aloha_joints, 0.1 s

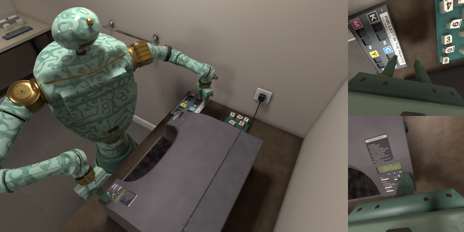R joints 66 52 -76 127 -159 91 27, 449 -167 214, 43 17 -89, 36 -93 0, 0. L joints -42 45 47 118 98 -115 112, 203 538 140, 1 0 -100, 99 -16 1, 46. Torso joints 354. Base. Camera 877 -134 1041, -56 38 -74, 58 81 -2
[-0.736, 0.786, 0.817, 2.058, 1.716, -2.001, 1.950, 0.42, 1.161, 0.904, -1.325, 2.224, -2.769, 1.586, 0.467, 0.00, 0.354, 0.000, 0.000, 0.000]

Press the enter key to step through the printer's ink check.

[-0.734, 0.787, 0.815, 2.056, 1.716, -2.000, 1.951, 0.42, 1.149, 0.895, -1.329, 2.206, -2.777, 1.573, 0.468, 0.00, 0.354, 0.000, 0.000, -0.001]
